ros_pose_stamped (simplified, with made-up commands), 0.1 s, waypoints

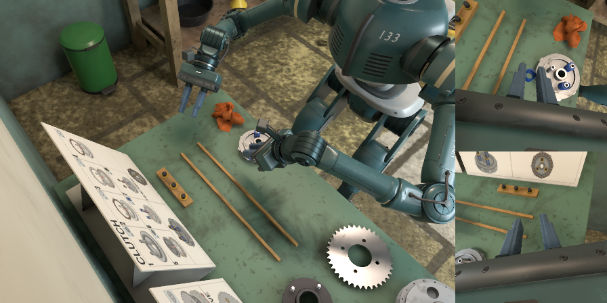R 524 -222 118, 73 34 -59, 42 -91 0, 28. L 471 -20 98, 10 -71 -70, -99 -14 0, 17. Base. Camera 886 377 889, -38 -45 -81, -77 64 0
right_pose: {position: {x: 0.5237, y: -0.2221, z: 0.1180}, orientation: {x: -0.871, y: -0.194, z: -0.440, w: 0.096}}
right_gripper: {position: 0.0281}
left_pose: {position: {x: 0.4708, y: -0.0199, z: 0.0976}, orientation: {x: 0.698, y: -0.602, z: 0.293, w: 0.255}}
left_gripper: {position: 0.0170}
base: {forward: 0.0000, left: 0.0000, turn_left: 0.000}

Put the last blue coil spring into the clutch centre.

right_pose: {position: {x: 0.5228, y: -0.2213, z: 0.1181}, orientation: {x: -0.870, y: -0.200, z: -0.440, w: 0.099}}
left_pose: {position: {x: 0.4352, y: -0.0521, z: 0.0975}, orientation: {x: 0.636, y: -0.664, z: 0.268, w: 0.288}}
left_gripper: {position: 0.0000}
base: {forward: 0.0004, left: 0.0003, turn_left: -0.001}
